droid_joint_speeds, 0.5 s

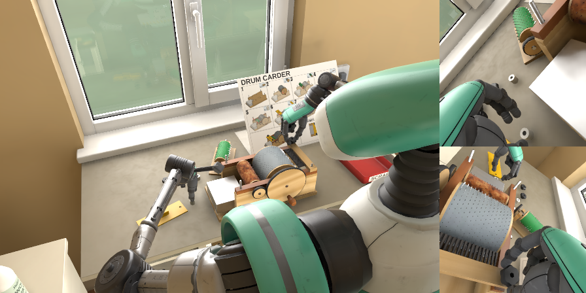R joints 69 31 -53 59 90 -78 -57, 603 -165 986, -1 -1 -100, 26 97 -1, 6, tips 3 32 124, 27 61 126, 7 45 71, -10 41 64, -22 41 57. L joints 44 44 -47 93 43 -61 22, 570 203 896, 0 3 -100, -96 27 1, 30, tips 15 -25 124, 23 -69 125, 6 -69 125, -10 -40 66, -21 -39 60. Torso joints 316. Base. Camera -216 330 1655, 77 -23 -59, -32 -95 -5

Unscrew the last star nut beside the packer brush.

[0.00, 0.00, 0.00, 0.01, 0.00, 0.00, 0.00, 0.89, -0.009, -0.029, 0.003, 0.008, 0.028, 0.005, 0.000, 0.000, 0.000, 0.000, 0.000, 0.000, 0.000, 0.000, 0.000, 0.00, 0.00, 0.00, 0.00, 0.00, 0.00, 0.00, 0.69, 0.000, 0.000, 0.000, 0.000, 0.000, 0.000, 0.000, 0.000, 0.000, 0.000, 0.000, 0.000, 0.000, 0.000, 0.000, 0.000, 0.000, 0.000, 0.000]
